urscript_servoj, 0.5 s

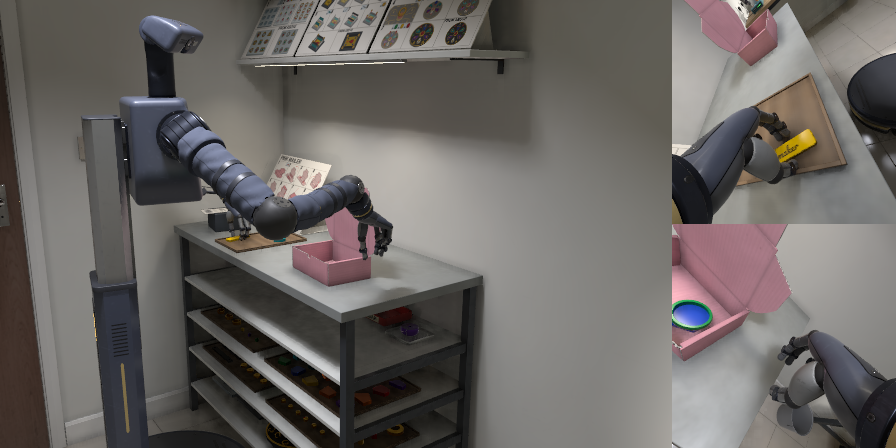R joints 36 56 -44 105 52 -59 18, 549 -267 979, 0 0 -100, 93 36 0, 41, tips 15 19 124, 24 75 126, 6 75 125, -10 40 66, -21 39 59. L joints 19 83 -58 81 139 -49 -103, 367 481 871, 0 -2 -100, -41 91 -2, 39, tips 15 -21 124, 24 -75 125, 6 -75 125, -10 -40 66, -22 -39 60. Torso joints 810. Base. Camera -213 -1735 1457, 40 89 -23, 91 -41 0
servoj([0.6210, 0.9689, -0.7611, 1.8406, 0.9058, -1.0307, 0.3123]) # right
rq_move(146) # right
set_thumb([0.015, 0.019, 0.124]) # right
set_index([0.024, 0.075, 0.126]) # right
set_middle([0.006, 0.075, 0.125]) # right
set_ring([-0.010, 0.040, 0.066]) # right
set_little([-0.021, 0.039, 0.059]) # right
servoj([0.3350, 1.4469, -1.0082, 1.4144, 2.4252, -0.8544, -1.8000]) # left
rq_move(150) # left
set_thumb([0.015, -0.021, 0.124]) # left
set_index([0.024, -0.075, 0.125]) # left
set_middle([0.006, -0.075, 0.125]) # left
set_ring([-0.010, -0.040, 0.066]) # left
set_little([-0.022, -0.039, 0.060]) # left
set_torso([0.810])
set_base([0.000, 0.000, 0.0000])

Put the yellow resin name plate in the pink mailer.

servoj([0.6238, 0.9653, -0.7623, 1.8380, 0.9048, -1.0338, 0.3119]) # right
rq_move(145) # right
set_index([0.024, 0.076, 0.125]) # right
servoj([0.3327, 1.4347, -1.0088, 1.3977, 2.4243, -0.8564, -1.8088]) # left
rq_move(203) # left
set_thumb([0.015, -0.032, 0.124]) # left
set_index([0.024, -0.063, 0.125]) # left
set_middle([0.006, -0.063, 0.125]) # left
set_ring([-0.010, -0.040, 0.067]) # left
set_little([-0.021, -0.038, 0.059]) # left
set_base([0.000, 0.000, -0.0003])
